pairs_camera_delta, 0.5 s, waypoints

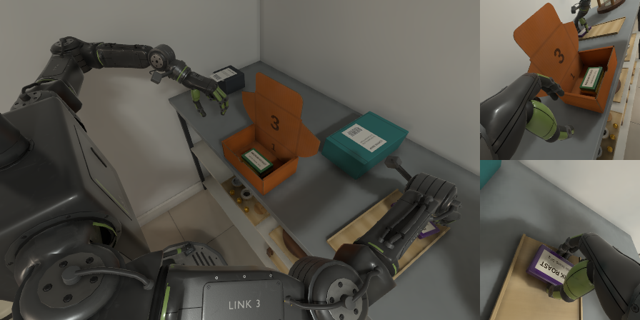R 475 152 600, 7 65 76, 95 -27 14, 53, tips 15 13 125, 24 81 126, 6 81 125, -9 40 59, -21 40 54. L -92 -164 751, 26 75 61, -95 8 31, 57, tips 15 -11 125, 24 -83 126, 6 -83 125, -10 -40 66, -22 -40 59. Base. Camera 1428, -7 -65 -75

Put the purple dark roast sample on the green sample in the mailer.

R: position x=-9 y=-37 z=-44 rotation rx=+0.3 ry=-0.6 rz=+0.0 grip=-15 thumb thumb_x=+0 thumb_y=+12 thumb_z=-1 index index_x=+0 index_y=-5 index_z=+0 middle middle_x=-1 middle_y=-7 middle_z=-1 ring ring_x=-1 ring_y=+2 ring_z=-2 little little_x=+0 little_y=+1 little_z=-2 | L: position x=+0 y=+0 z=+0 grip=+1 thumb thumb_x=+0 thumb_y=+0 thumb_z=+0 index index_x=+0 index_y=-1 index_z=+0 middle middle_x=+0 middle_y=+0 middle_z=+0 ring ring_x=-1 ring_y=+0 ring_z=+0 little little_x=+1 little_y=+0 little_z=+0 | base forward=+0 left=+0 turn_left=+0.0
